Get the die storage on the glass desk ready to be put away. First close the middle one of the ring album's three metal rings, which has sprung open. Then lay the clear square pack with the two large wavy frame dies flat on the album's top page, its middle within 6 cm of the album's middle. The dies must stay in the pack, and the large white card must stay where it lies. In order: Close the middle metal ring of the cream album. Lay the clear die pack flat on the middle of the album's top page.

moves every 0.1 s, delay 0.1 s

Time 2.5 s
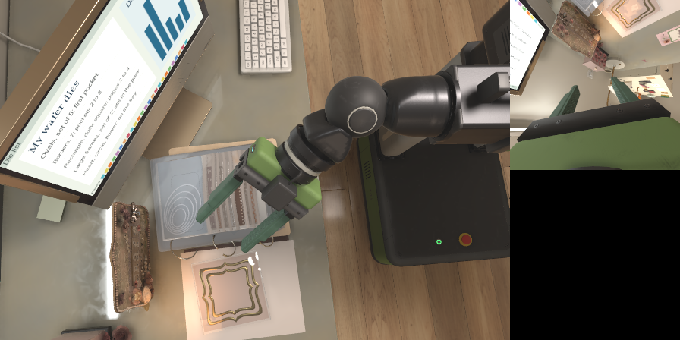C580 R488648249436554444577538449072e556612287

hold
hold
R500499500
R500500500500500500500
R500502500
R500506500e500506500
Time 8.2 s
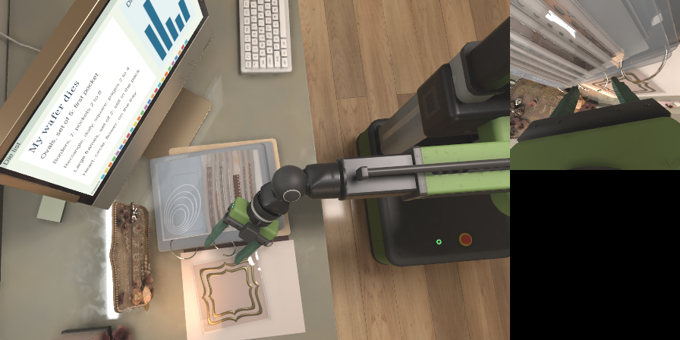C580 R480736241444565449582532452072e543692278

hold
hold
R499500501500500500497
hold
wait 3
R502498504499500501516
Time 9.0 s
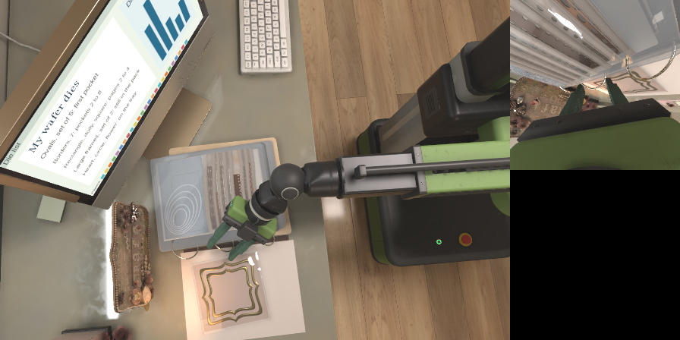C580 R479735242444564448582532452048e542692278

R504493506498500503512
R509484508496501508500
R511477507496503513492
R508478499501506516500
R501483490507508516491
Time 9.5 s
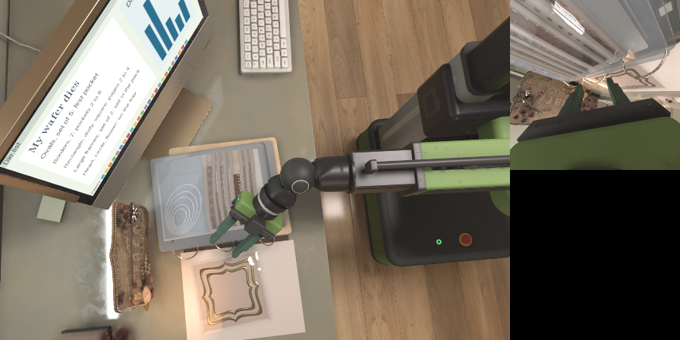C580 R482730244438557447578538450052e547692281

R495489481513509515500
R492492478516510514491
R491493477517511513500
R491494477518511511492
R491496477519511509500
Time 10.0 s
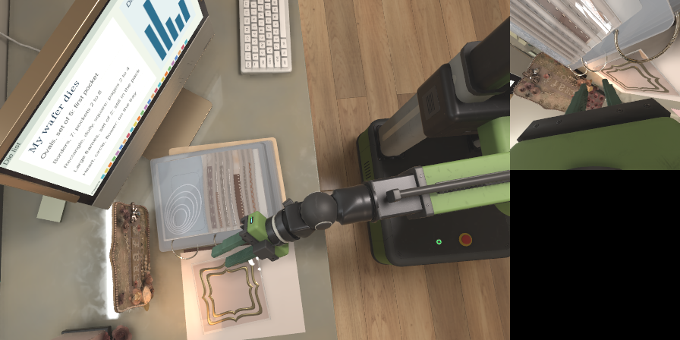C580 R480727237421552466562561450027e557692267

R491498477520511507493
R491501477521511504500
R491505477521511501493
R491509478521511497500
R491512479521511494496
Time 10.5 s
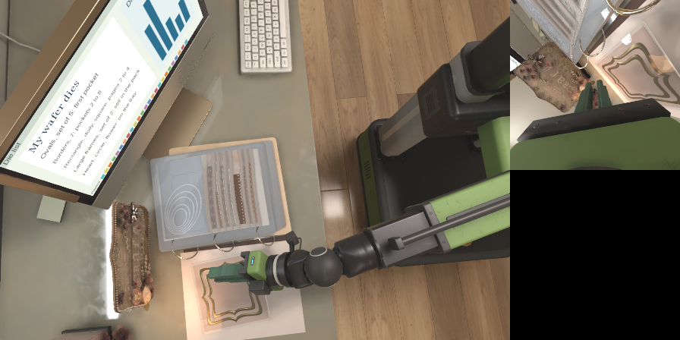C580 R476727228415553493551577461012e557692244

R491514479520510492500
R491516479519510489494
R491520479517509486500
R492523480514507484500
R495524486508505484500
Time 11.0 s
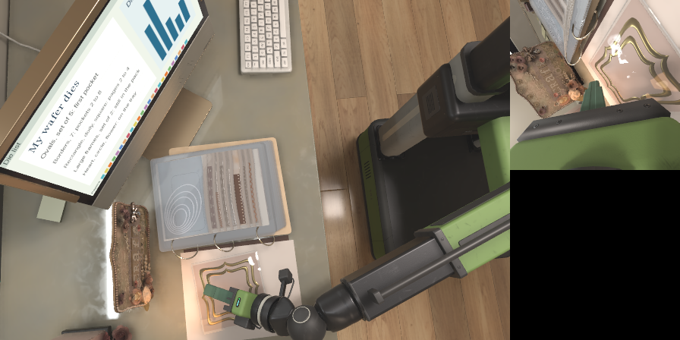C580 R472734219424562519557578475000e547692220

R498523492502502485500
R500517497
hold
R500504499499500498500
R500501500
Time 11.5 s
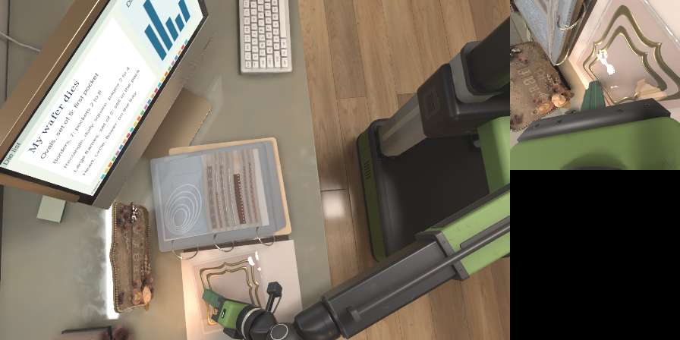C580 R471741216435572523568569476000e537692213

hold
R500500500
hold
R500501500500500499500
hold
R500501500
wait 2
R505501500
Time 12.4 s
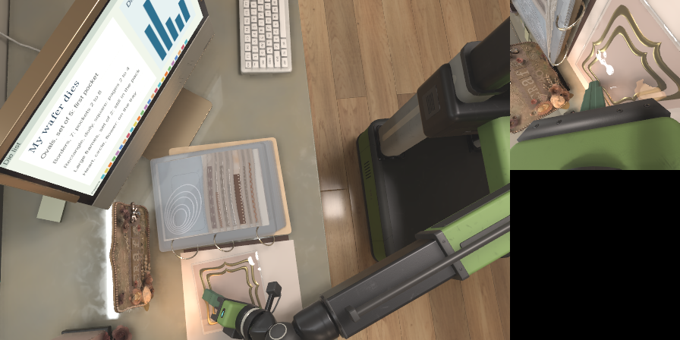C580 R471741217436573523569568475000e536692213

R512502501500500499500
R521502502
R529502503
R534502503
R536502504
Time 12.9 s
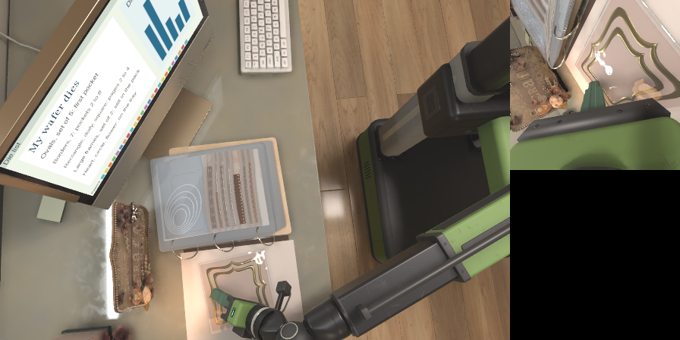C580 R478741217436573523569568475000e541692214

R536502503
R536502504
R536502503
R536502504
R536502503
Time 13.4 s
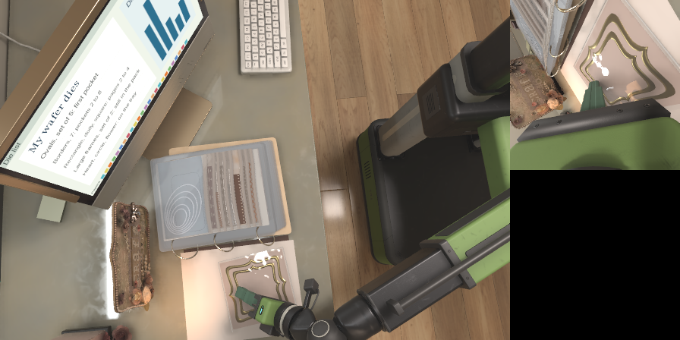C580 R492741218436573523569568475000e555692215

R536502503
R532502503
R527502503
R518502502
hold
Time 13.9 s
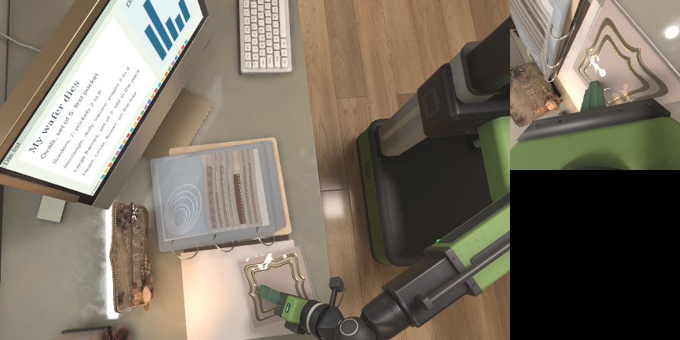C580 R505741219436573523569568475000e569692218

hold
hold
hold
R505502500
R511502500
R520502499499501499500
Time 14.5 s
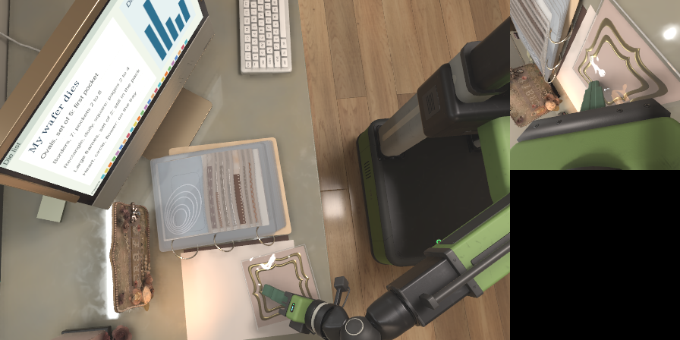C580 R507741219436573523569568475000e570692218

R526503499
R530503499499502499500
R532503500
R533503500500502498500
R532503500500502498500
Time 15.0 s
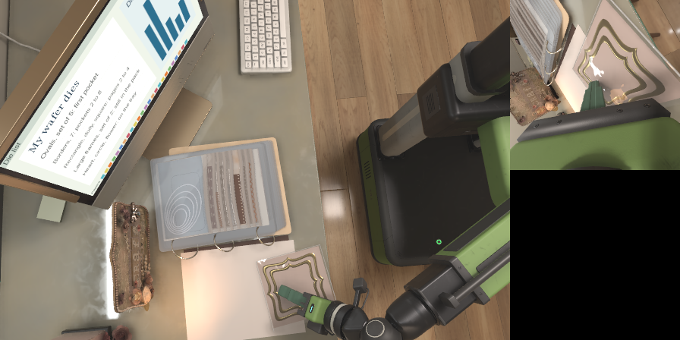C580 R517741219436573524568568474000e579692218

R528503500
R523501499500501500500
R517492499502501505500
R514482497504502510512
R523477492505505512500
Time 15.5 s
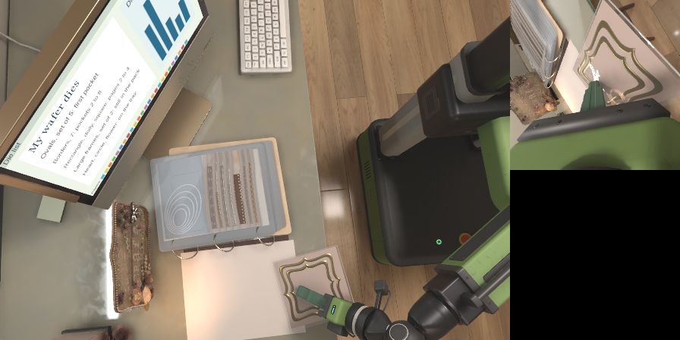C580 R527740219435572526566570473000e589692218

R536477485505508512523
R548479480505510510500
R553481478505511509512
R555481479505511509500
R556482479505512508511
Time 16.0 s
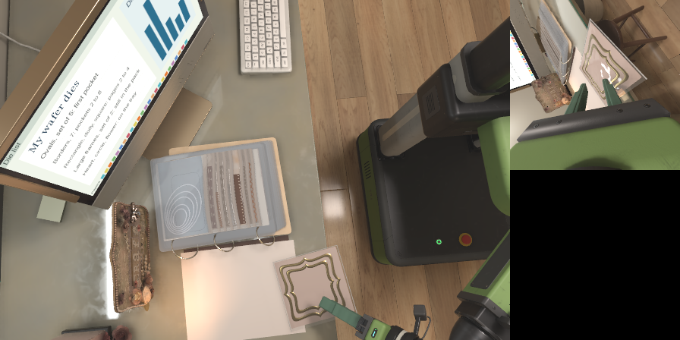C580 R543731212429559538552581472035e605692207

R557482479505512508500
R554483480505511507500
R539487485503508505500
R522492492502505503500
hold
